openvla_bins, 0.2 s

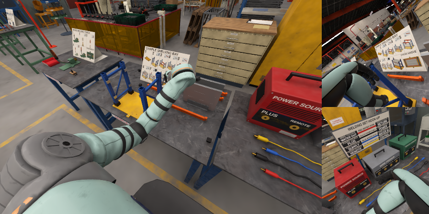R 482 58 105, -28 -17 95, 95 10 30, 81, tips 13 -10 103, 18 89 104, 3 90 105. L 49 -122 617, -1 40 91, 42 83 -36, 34, tips 13 -16 104, 18 -63 105, 4 -63 105. Base. Head 32 43. Camera 1404, -5 -67 -74

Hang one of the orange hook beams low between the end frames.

128 128 128 128 128 128 255 128 128 128 128 128 128 128 128 128 144 133 133 120 142 152 113 128 128 128 128 128 128 128 128 128 128 128 128 128 128
